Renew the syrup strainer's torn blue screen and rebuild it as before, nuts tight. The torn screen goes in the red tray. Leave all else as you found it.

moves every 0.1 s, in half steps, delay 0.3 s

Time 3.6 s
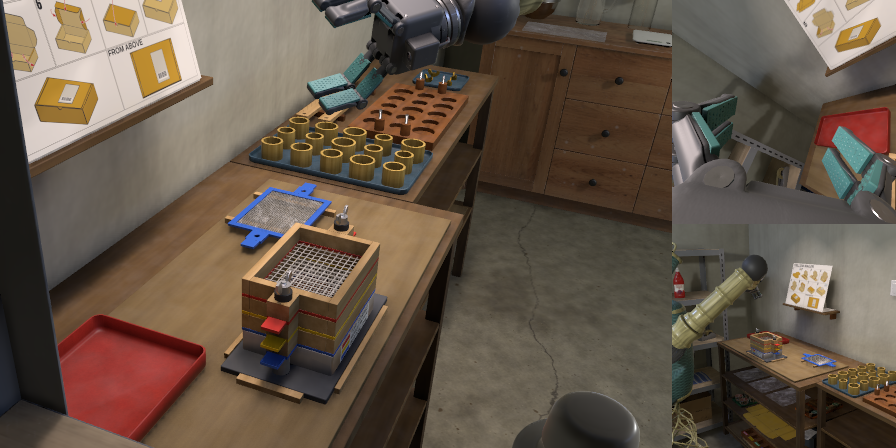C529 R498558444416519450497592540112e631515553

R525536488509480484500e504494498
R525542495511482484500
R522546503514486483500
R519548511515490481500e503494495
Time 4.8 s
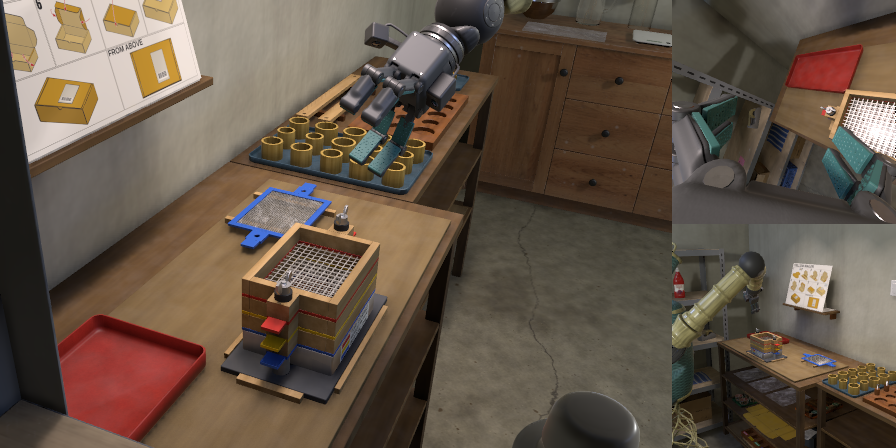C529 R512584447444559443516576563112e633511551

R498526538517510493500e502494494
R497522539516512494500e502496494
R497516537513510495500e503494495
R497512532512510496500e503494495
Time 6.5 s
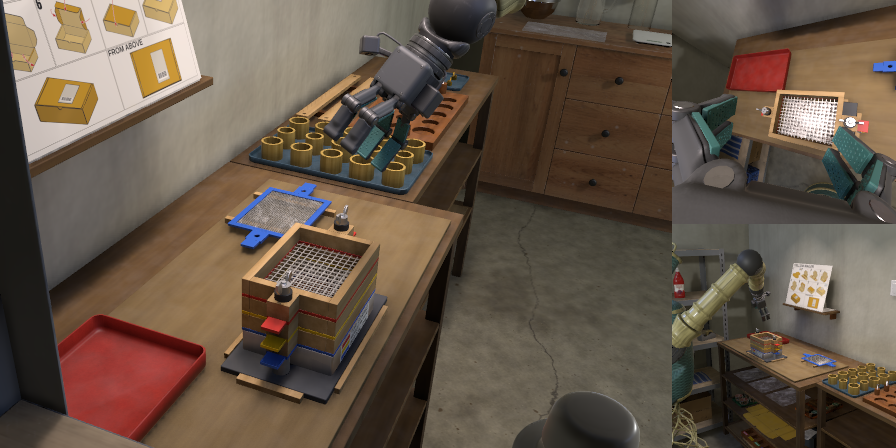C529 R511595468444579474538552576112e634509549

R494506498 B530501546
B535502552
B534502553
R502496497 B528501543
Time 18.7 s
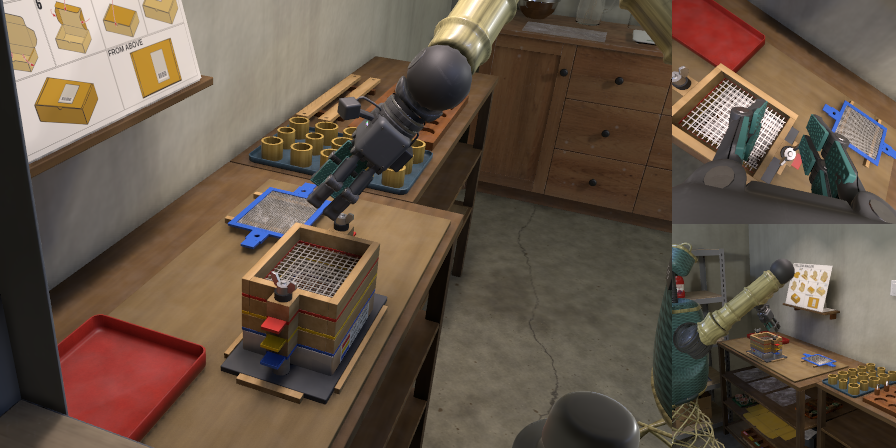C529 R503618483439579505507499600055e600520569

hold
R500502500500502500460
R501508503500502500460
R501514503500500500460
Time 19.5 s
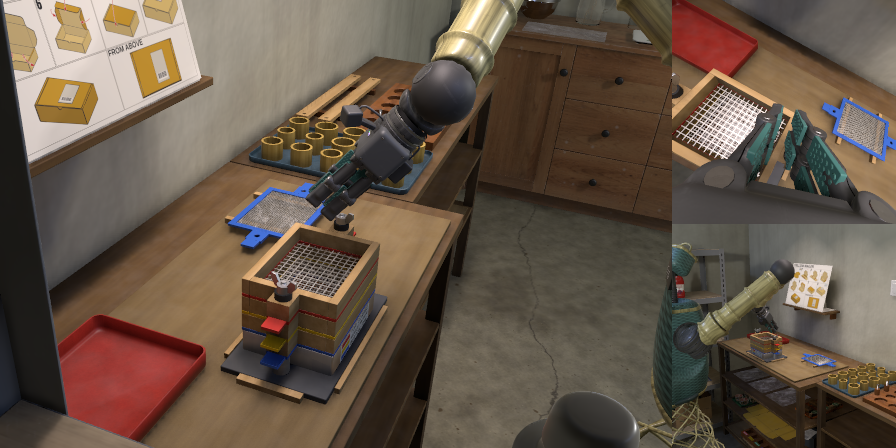C529 R503621483436577508512500599010e598521568

R537498516
R527500538e533506537
R515500552e536512547
R506500555
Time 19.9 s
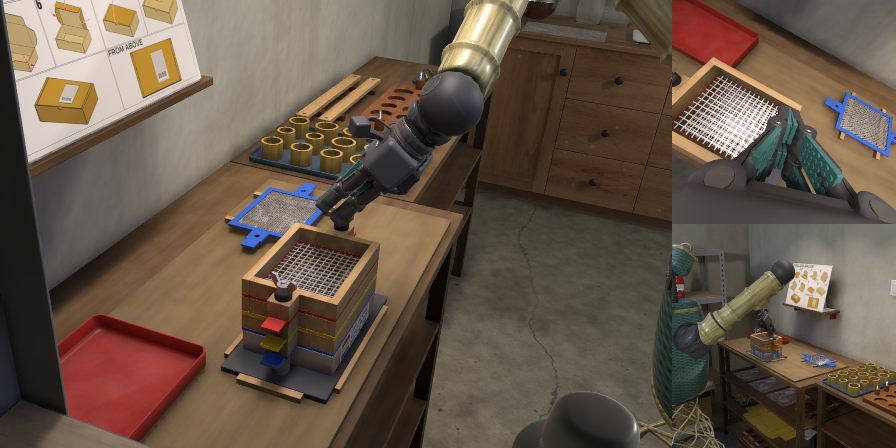C529 R507624483436576508512500599000e598521568

R490500549
R473502540
R460502512
R456502487
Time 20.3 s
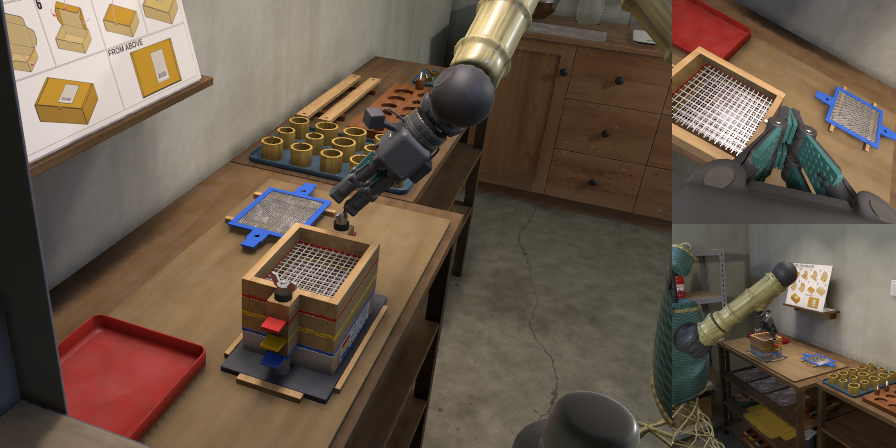C529 R511624492436576507512501599000e606523577

R468500461
R485500448e463498462
R497498444e467496463
R504498445e472494466
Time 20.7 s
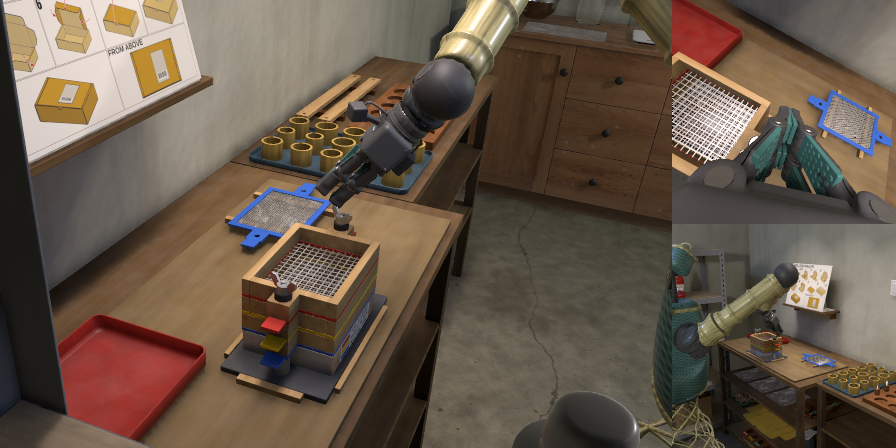C529 R504624496436577508512500599000e604524577

R523500460
R541500482
R543500512
R532500534
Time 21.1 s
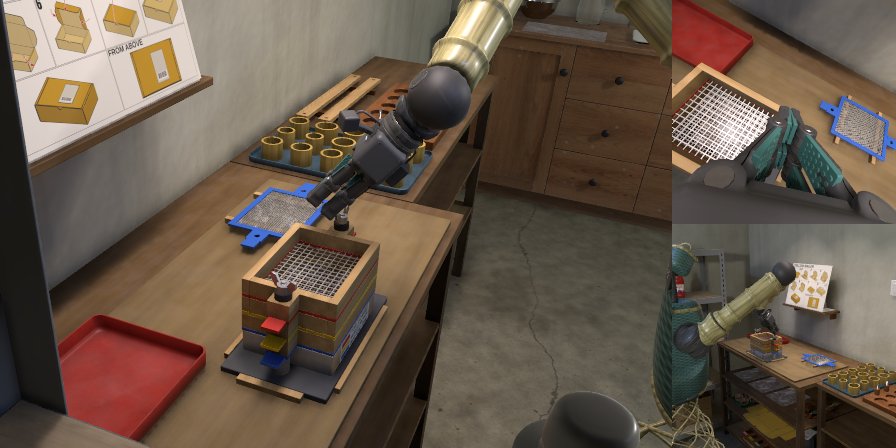C529 R502624485436577508512500599000e597522569

R518502549
R507500553e535512544
R494500554
R478502546
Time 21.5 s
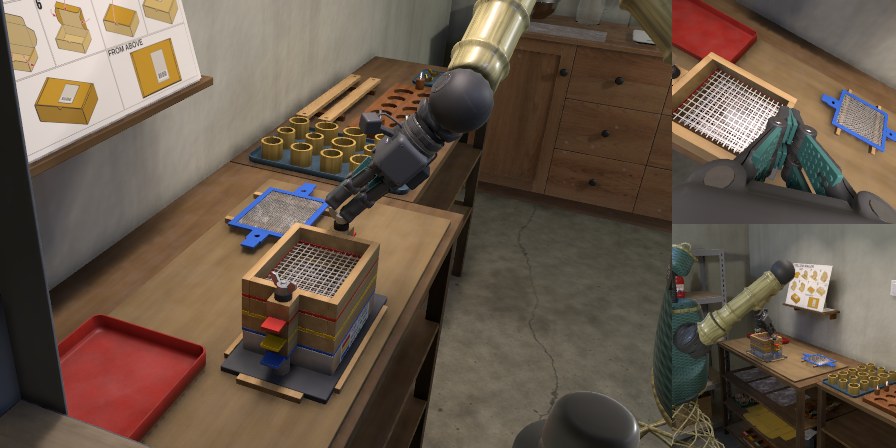C529 R510623486436576508512500599000e602521571

R461500517
R455500488
R468500466
R482500451
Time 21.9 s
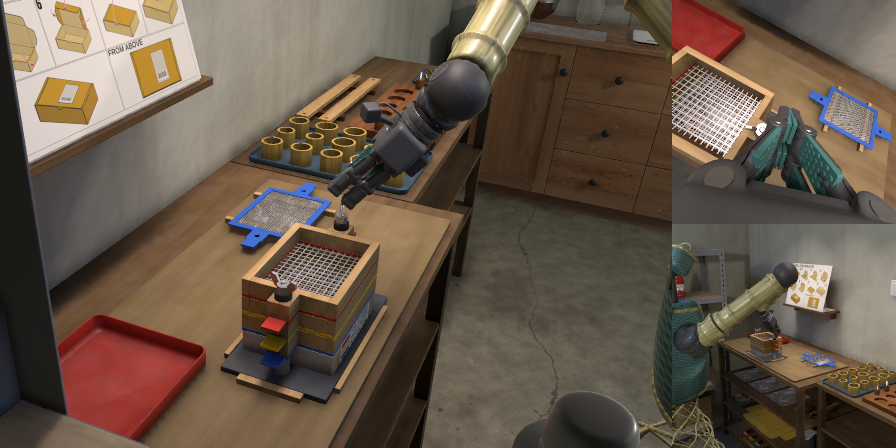C529 R509623497436577507512501599000e607523579

R494500445e466498465
R503500443e471498468
R521502459e488492479
R539498478e505490496
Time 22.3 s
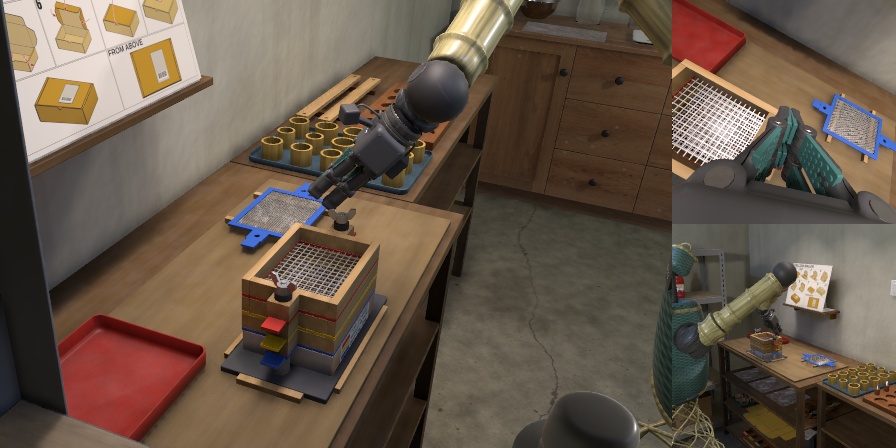C529 R502623492436577508512500599000e601523573

R542498507
R533500533
R520502548
R510500553
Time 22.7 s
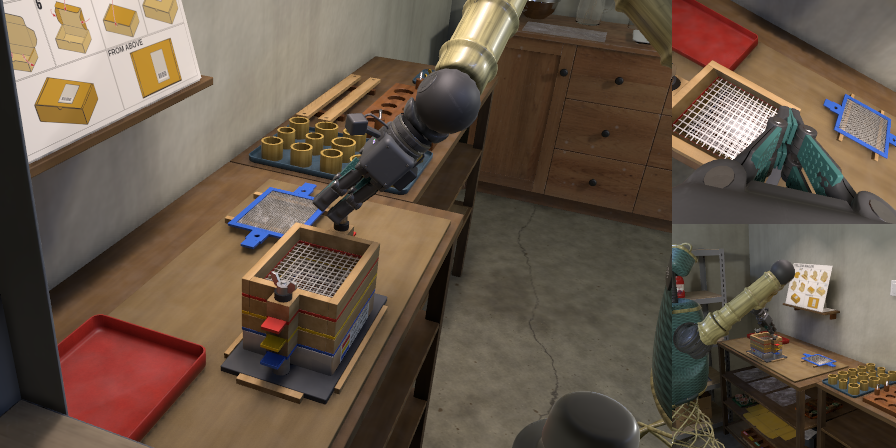C529 R506623483436577508512500599000e598521568

R495500553
R479502548e517514529
R462500523e494512508
R455502495e474506485
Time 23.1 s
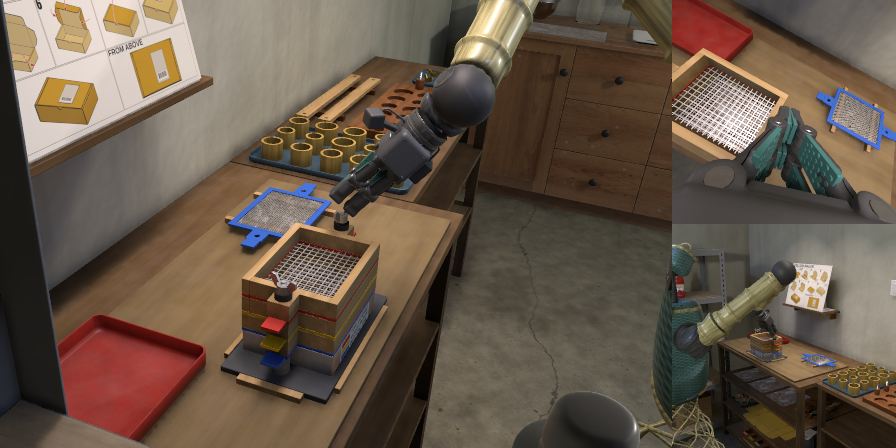C529 R511623491436576507512501599000e605522575

R465500466e464498468
R481500450e464494461
R494498445e467492460
R501498445e472492464
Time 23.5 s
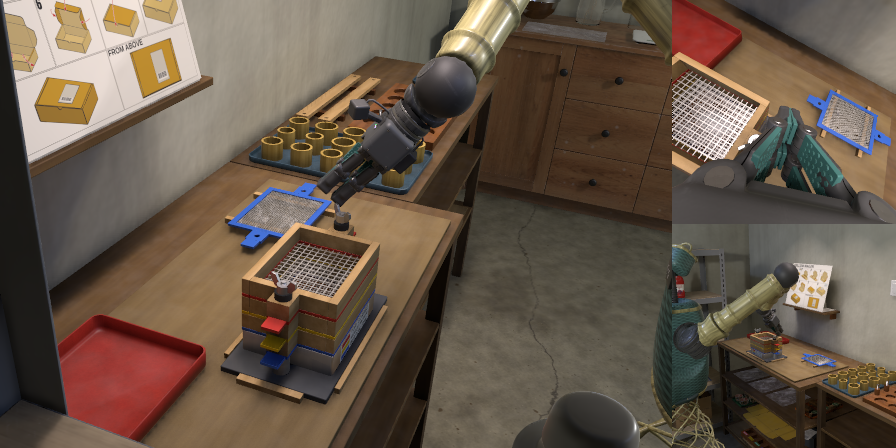C529 R504623497436577507512500599000e605524578

R519500455e484492474
R537500475
R541498504
R536500529
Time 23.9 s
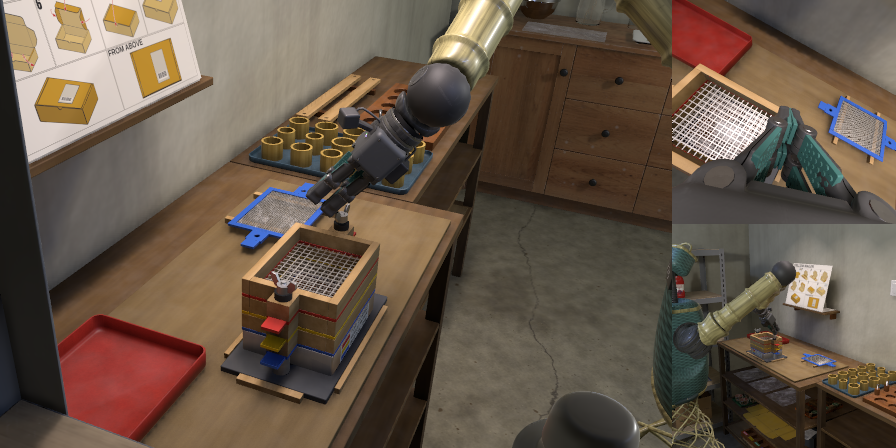C529 R502623486436577508512500599000e598522569

R523502545
R510502553
R497500554e530514540
R484502552
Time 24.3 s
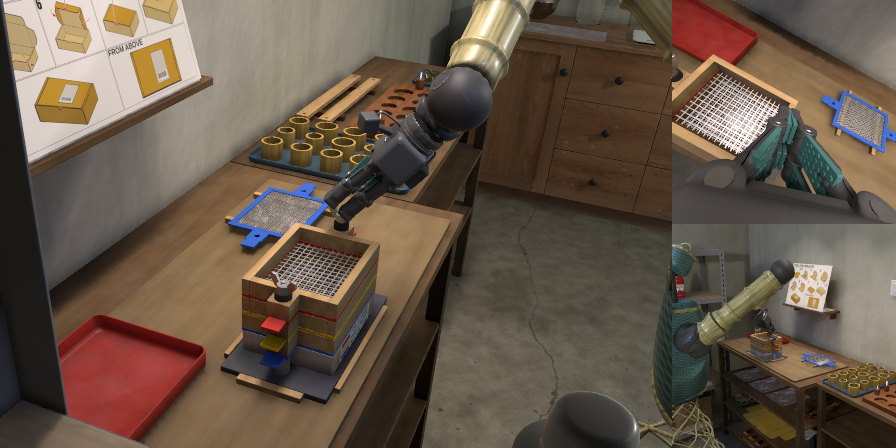C529 R509623485436576508512500599000e601520571

R465502529
R454502500
R463500469
R480498452
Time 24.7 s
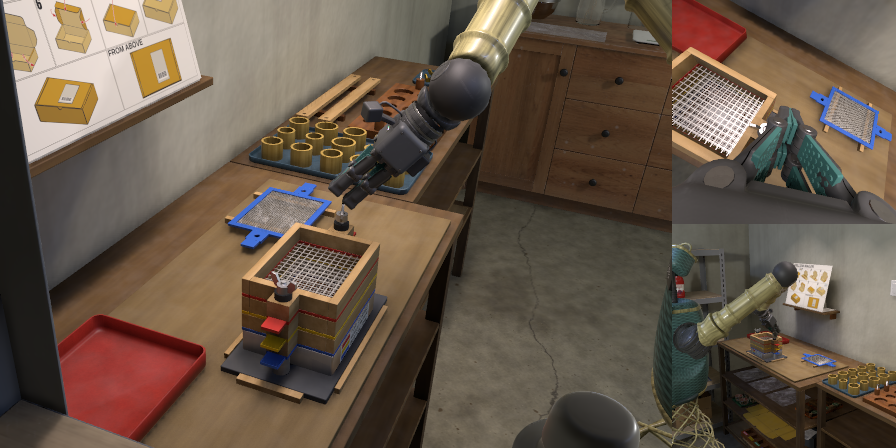C529 R510623496436576507512501599000e608523579

R491498445e465496463
R498498443
R516502453
R535500471
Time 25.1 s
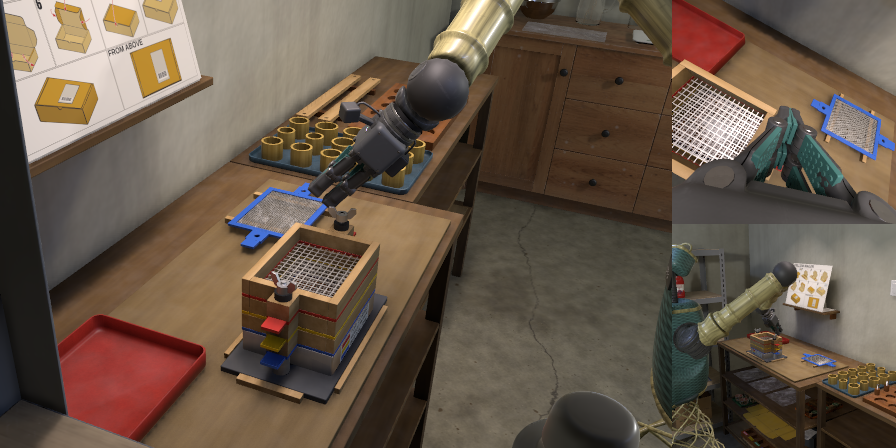C529 R502623492436577508512500599000e602522573

R543500501
R538500526
R522500542e534508543
R509500550
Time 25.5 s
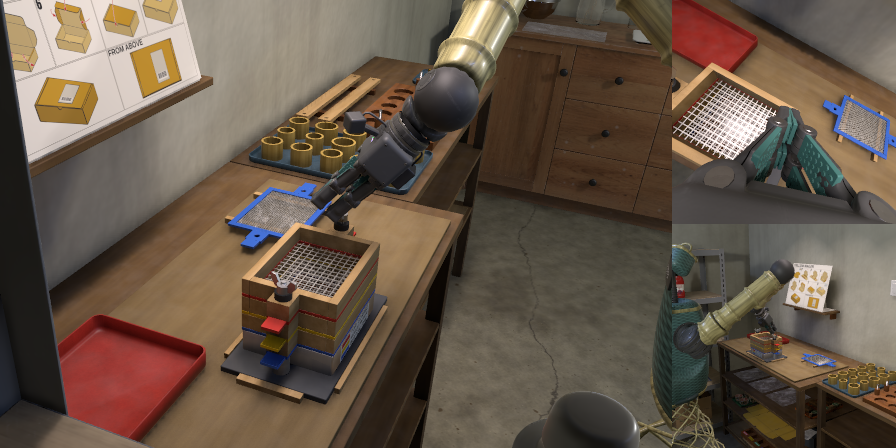C529 R505623483436577508512500599000e598520567

R495500553
R489500548
R491500528
R497500508
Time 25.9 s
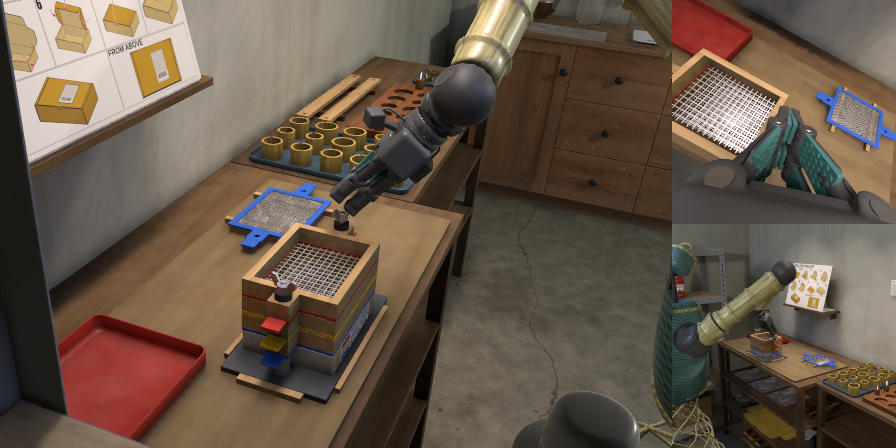C529 R511623491436576508512500599000e605521575

hold
hold
R503482495
R504466488
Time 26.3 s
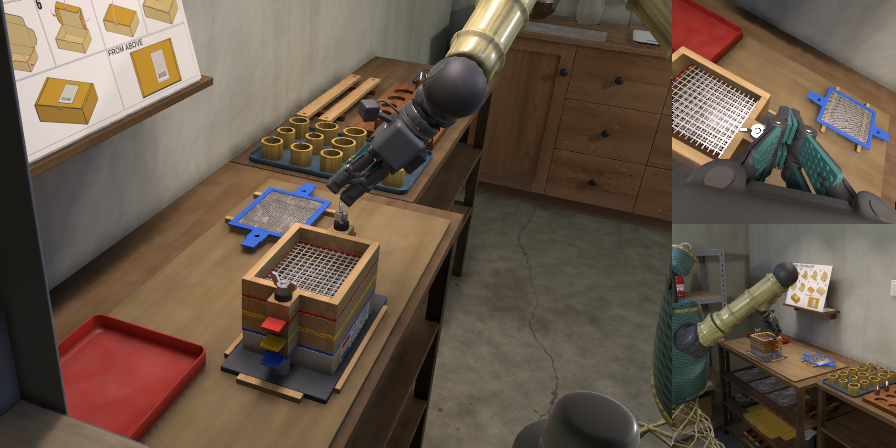C529 R509623497436577508512500599000e608523579

R496470471
R484484453e471490465
R467496424e443492441
R457500400e427492418
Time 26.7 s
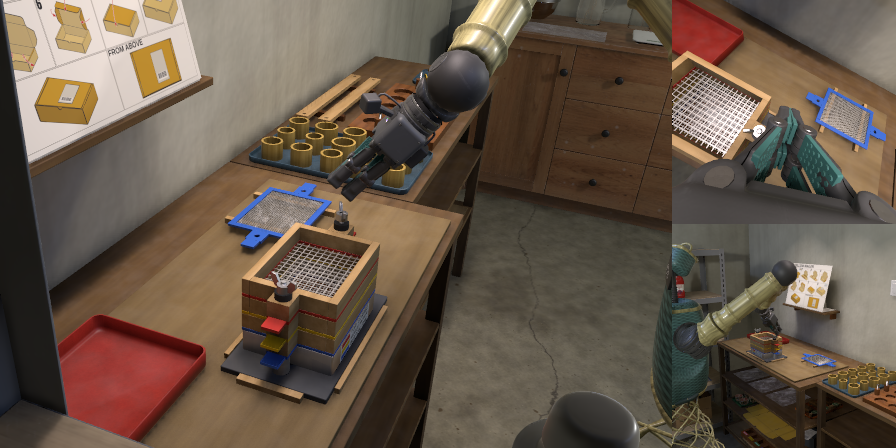C529 R510619496436577508512500599000e610520578

R455500386e422494405
R455500386e428498404
R455500389e432502405
R455500389e436506402
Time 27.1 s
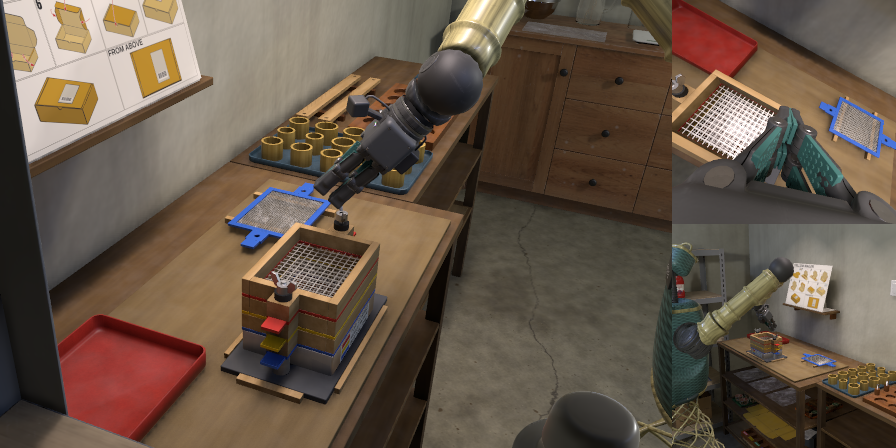C529 R503617481436577508512500599000e599518565

R455502389e442510404
R456500394e449514412
R464500412e460514424
R473500433e471512444
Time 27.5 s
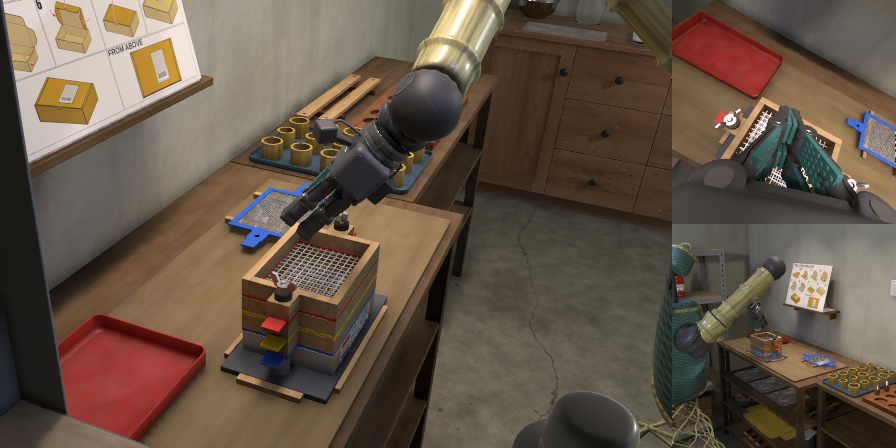C529 R493617456437577508513500599000e583518544

R483506461
R493512483
R499510494
hold
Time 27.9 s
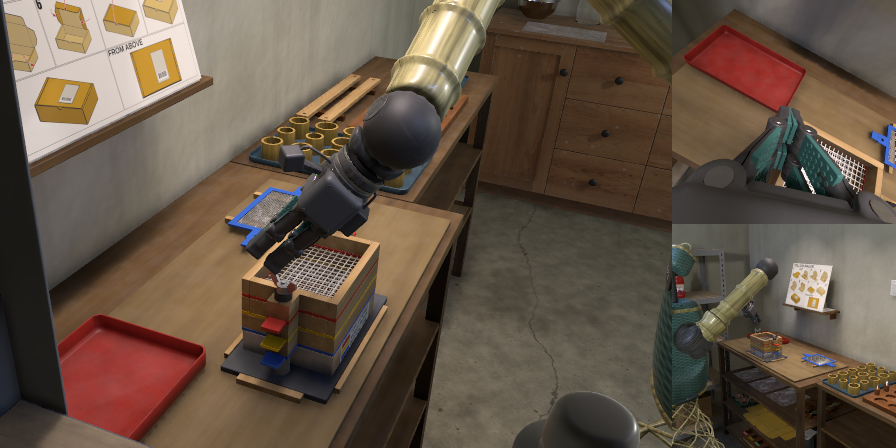C529 R485618436437577508513500599000e574521526

hold
R500516500500498500500
R503530499
R521524498
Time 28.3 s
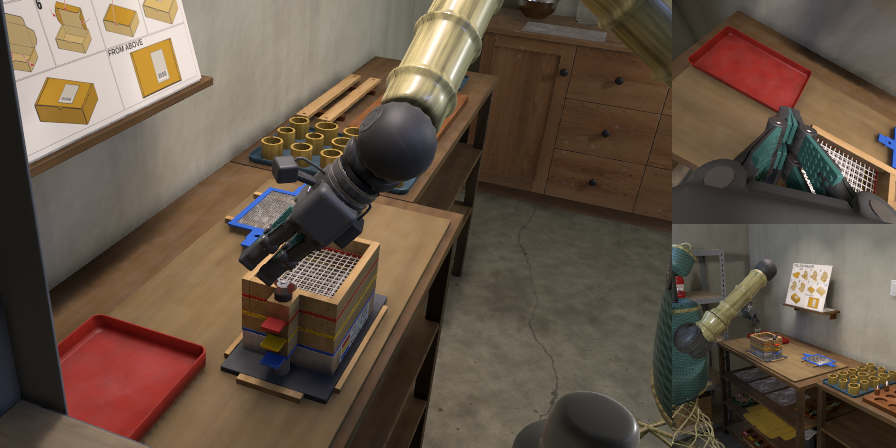C529 R484619433436577508512500599000e572522524

R538506497e507492505
R540498516e512490521
R527500538e518490534
R513500552e519494542
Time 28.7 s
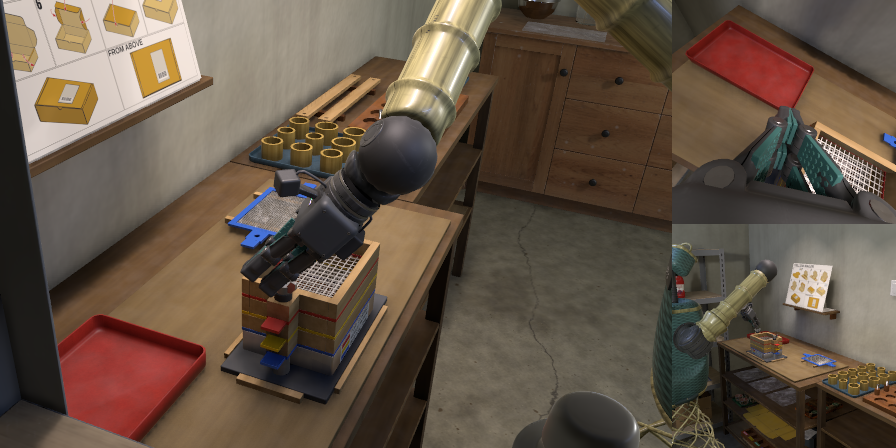C529 R486624433436577507511500599000e572523523

R505500557e518498544
R491500552e513502538
R472500541e503508527
R460502512e491512503
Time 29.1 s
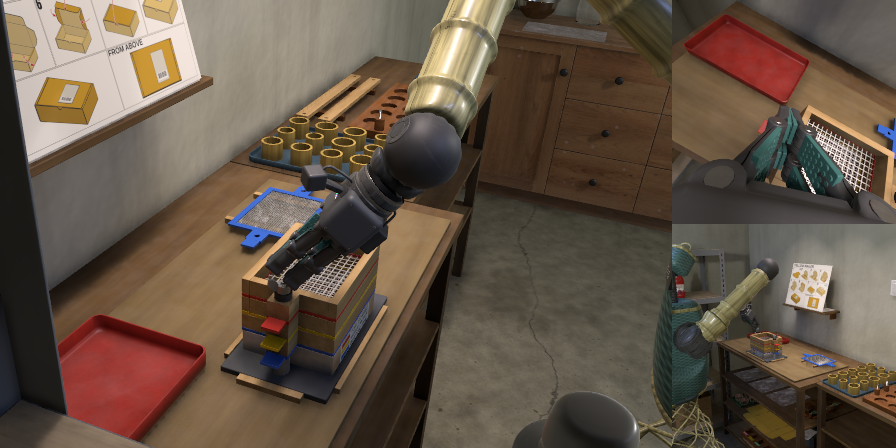C529 R492624439436576507511501599000e575521530

R459504486e482514480
R470502462e479512464
R485500448e479506456
R497498444e483502454
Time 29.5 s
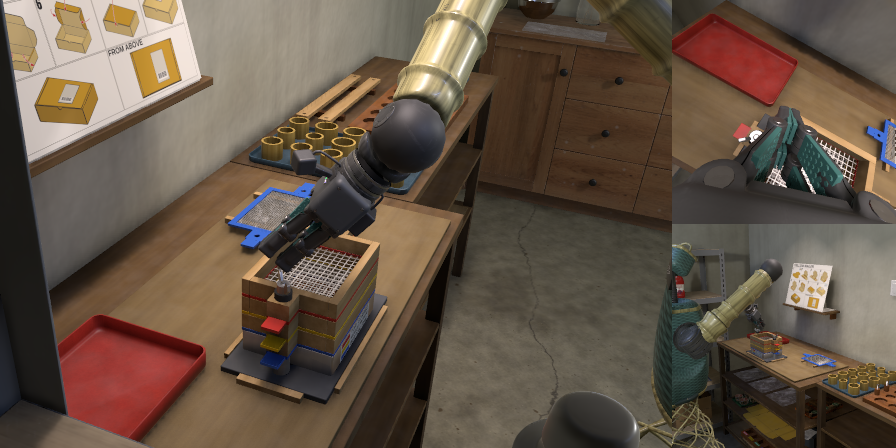C529 R487623447436577507511500599000e576522535

R506500446e488500458
R524500461e498494474
R540498484e507486493
R543498512e514486515
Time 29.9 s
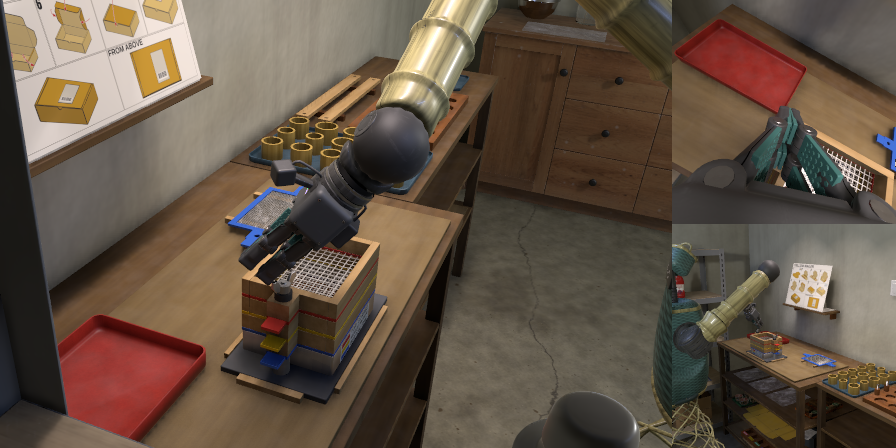C529 R483623438436577507512500599000e572524527

R531500536e518490534
R518502551e519494542
R506500555e518496544
R494500551e513502541
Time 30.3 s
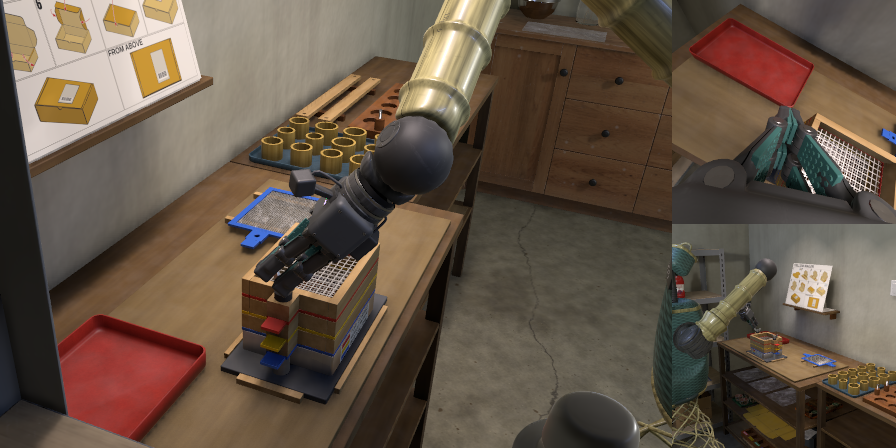C529 R490623434436576507511500599000e573521525

R475500543e506508531
R461502517e493512507
R455502491e483514483
R468500466e479512466
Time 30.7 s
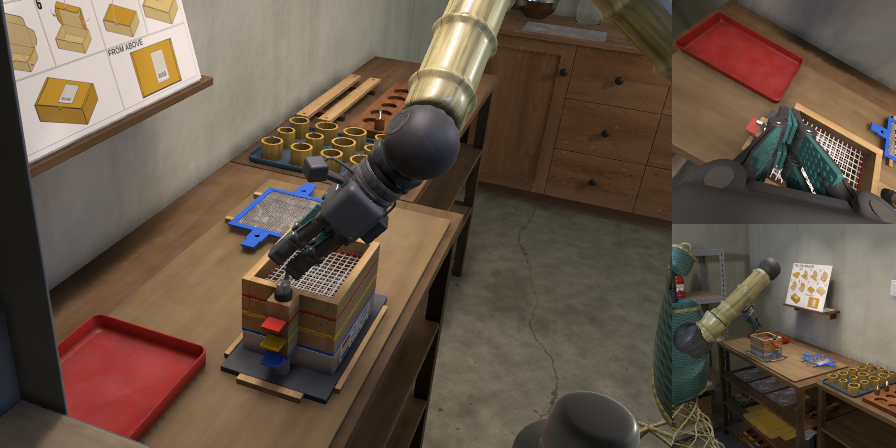C529 R492623445436577507511500599000e577521534

R484500450e479508456
R498500443e481504453
R504500445e486502457
R522500457e496496471
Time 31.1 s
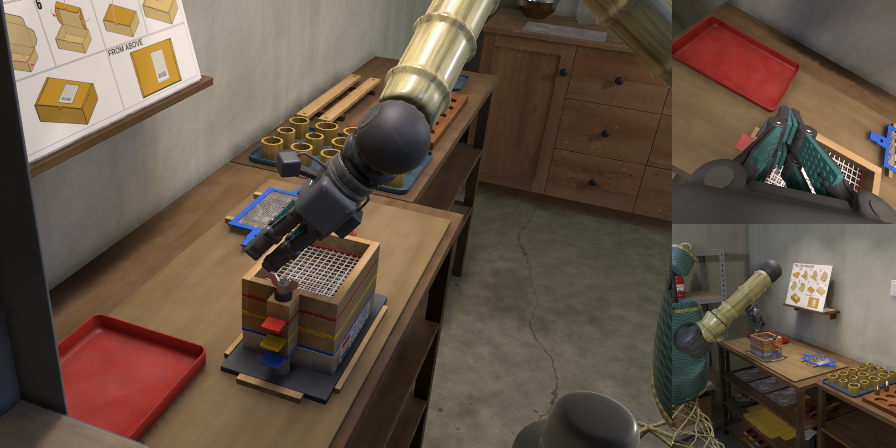C529 R484623445437577507512500599000e574523532

R539498478e506488487
R542498507e514486512
R533500533e517490531
R520502548e519492542
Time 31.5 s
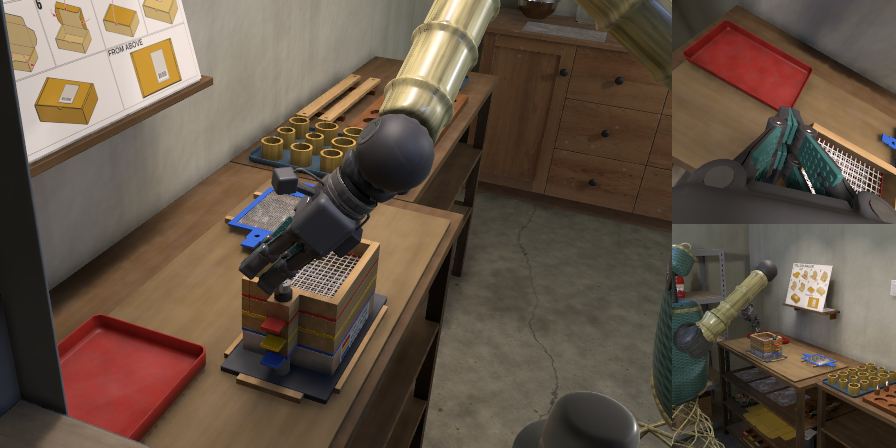C529 R485623434436577508512500599000e572523524

R509500555e518496544
R495500553e513502541
R479500548e506506533
R464502521e494512508
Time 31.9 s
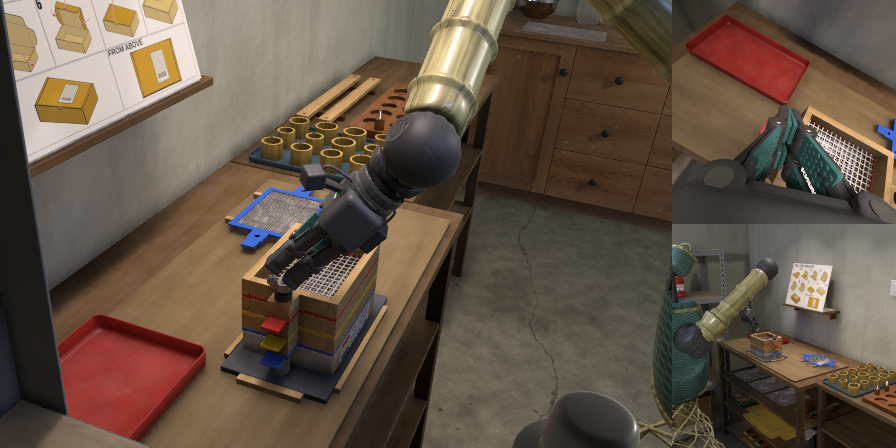C529 R492623439436576507511500599000e575521529

R455502495e483514486
R464502468e479512466
R480500452e479508456
R495500443e481506453
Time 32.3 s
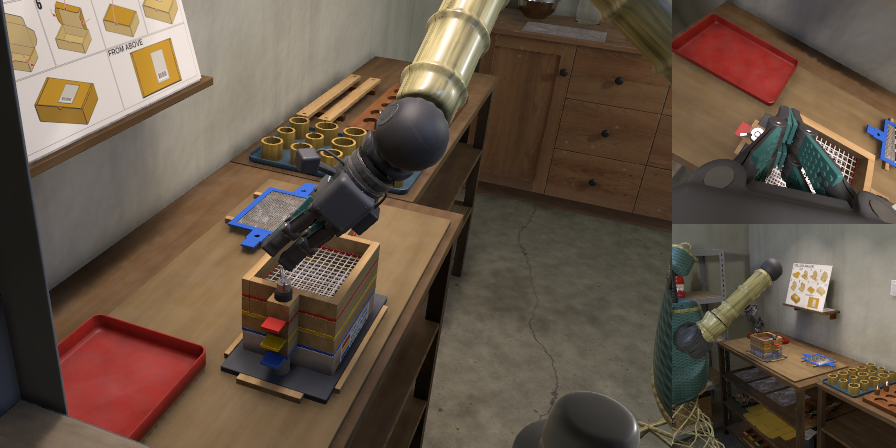C529 R488623448436577507511501599000e577522536

R503500443e485502455
R519500455e494496467
R537498475e504488483
R541498504e513486509
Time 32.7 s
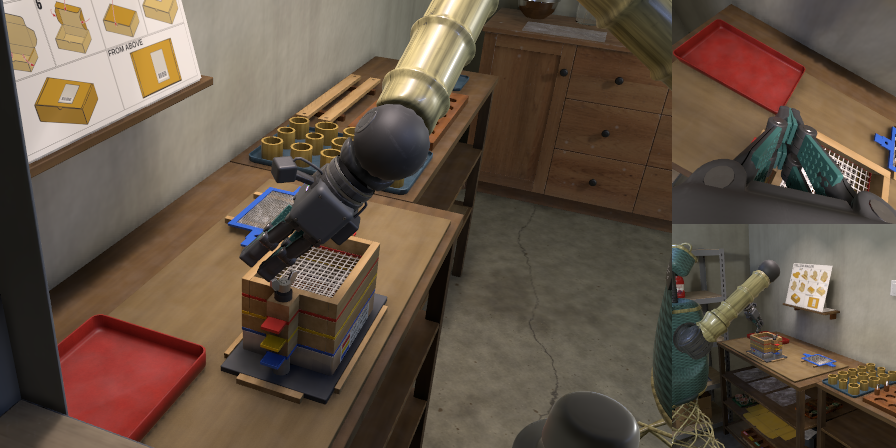C529 R483623439436577507512500599000e573523528

R536500529e517488529
R521502546e519492542
R510500553e518496544
R496500555e515500545
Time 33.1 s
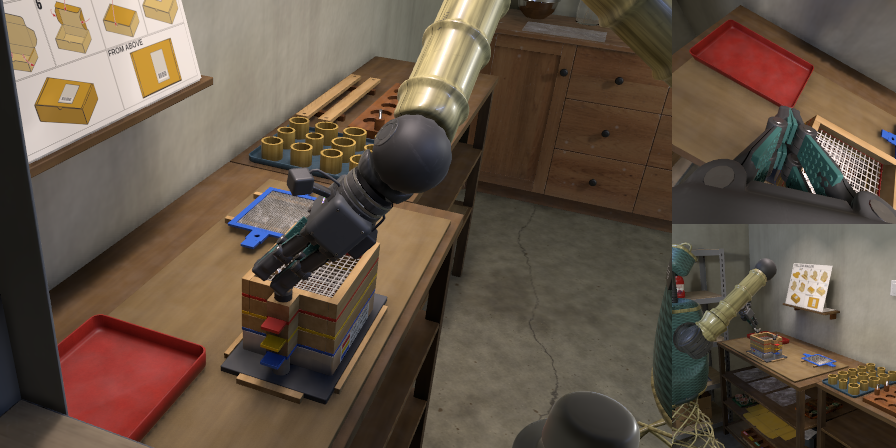C529 R489623434436576507511500599000e573521524

R484500552e509504536
R465502527e496512512
R455502498e485516490
R464502471e479512471
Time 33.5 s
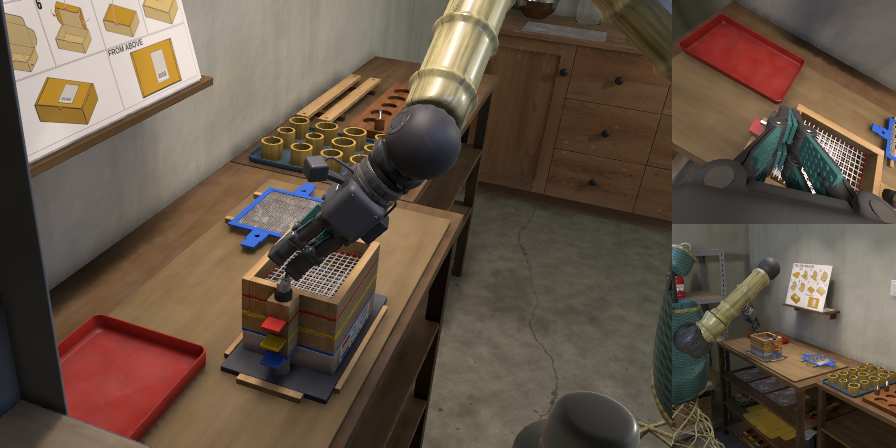C529 R492623444436576507511500599000e577520533

R479500454e478506458
R491500445e481504453
R500500444e485504455
R517500454e494498467
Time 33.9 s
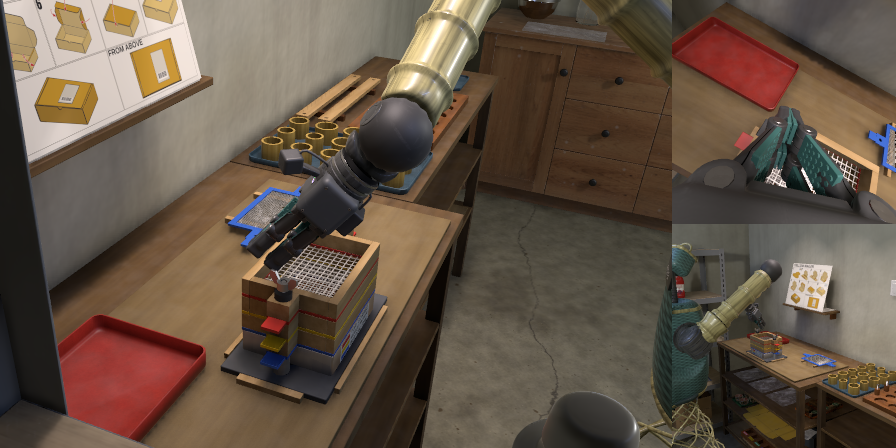C529 R484623445436577507511500599000e575523533

R535498471e504490481
R542498500e511486505
R536500525e516486526
R523500545e519490540
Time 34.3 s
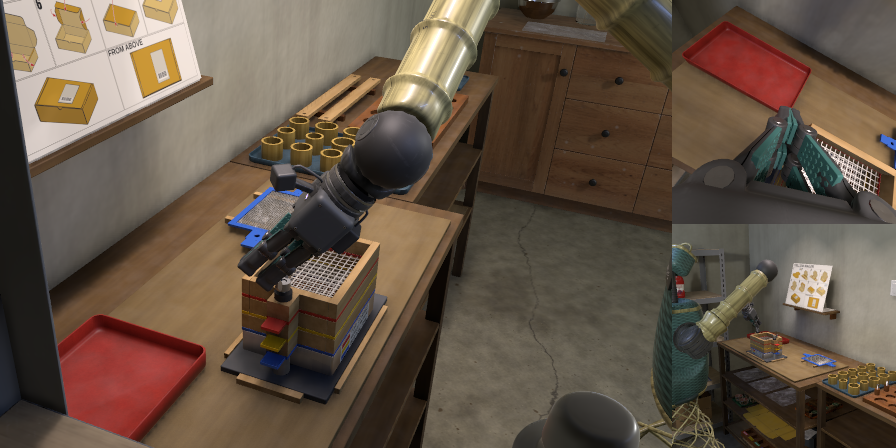C529 R484623434436577508512500599000e572523524

R511500551e518496544
R496498551e515500542
R488498545e512502535
R493490524e510498521
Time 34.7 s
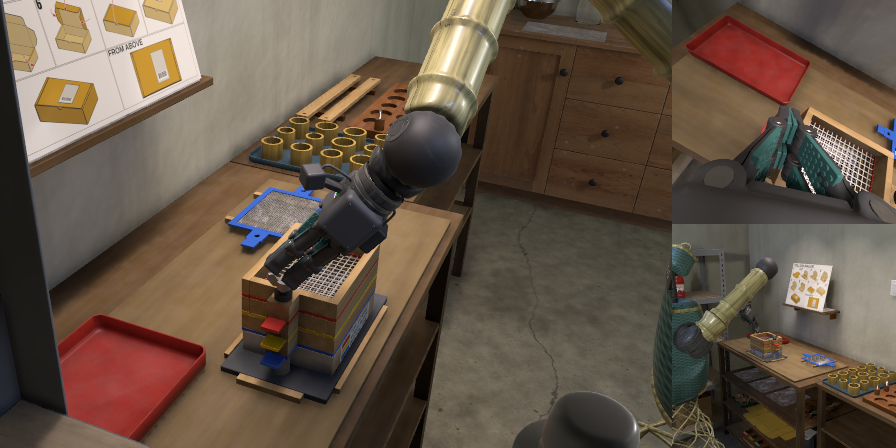C529 R492623438436577507511500599000e575520528

R501480506e510492507
R505474496e510488500
R503476495e508490498
hold
